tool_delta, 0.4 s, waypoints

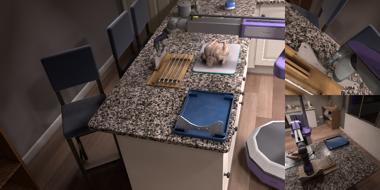R -25 954 1796, 0 100 0, -94 0 35, 17, tips 15 31 122, 21 63 123, 4 64 123, -13 64 119, -28 66 108. Base. Camera 1072, -9 59 80, 99 16 0

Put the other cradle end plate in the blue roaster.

R490506500500500503501t500500500i500500500m500500500r500500500l500500500 B500500500
